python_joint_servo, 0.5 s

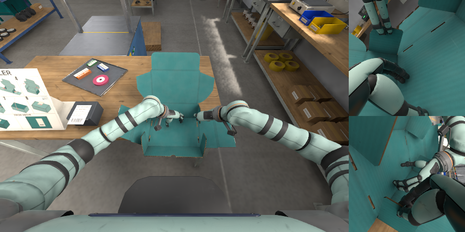R joints 33 53 -48 115 66 -48 -31, 446 -125 876, 55 2 -84, -2 100 1, 0, tips 11 32 103, 17 42 105, 4 41 104. L joints 39 23 -47 90 71 -70 2, 447 0 814, 1 0 -100, -36 93 -1, 60, tips 14 -2 104, 17 -75 105, 4 -75 105. Torso joints 287. Base. Head 0 52. Camera 105 -1 1403, 55 0 -83, 0 -100 0
right.servo_j([0.583, 0.932, -0.845, 2.008, 1.152, -0.835, -0.539])
right.gripper.move(0.000)
right.move_thumb(0.011, 0.032, 0.103)
right.move_index(0.017, 0.042, 0.105)
right.move_middle(0.004, 0.041, 0.104)
left.servo_j([0.689, 0.405, -0.812, 1.563, 1.234, -1.221, 0.027])
left.gripper.move(0.060)
left.move_thumb(0.014, -0.002, 0.104)
left.move_index(0.017, -0.075, 0.105)
left.move_middle(0.004, -0.075, 0.105)
torso.move(0.287)
base.move(0.000, 0.000, 0.000)
head.move(0.000, 0.908)

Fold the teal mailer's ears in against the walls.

right.servo_j([0.498, 0.913, -0.842, 2.024, 1.019, -0.785, -0.558])
right.move_thumb(0.018, 0.065, 0.084)
right.move_index(0.015, 0.019, 0.092)
right.move_middle(0.004, 0.030, 0.098)
left.servo_j([0.706, 0.419, -0.807, 1.589, 1.256, -1.254, 0.060])
left.move_thumb(0.013, -0.003, 0.105)
left.move_middle(0.004, -0.076, 0.106)
head.move(-0.002, 0.905)
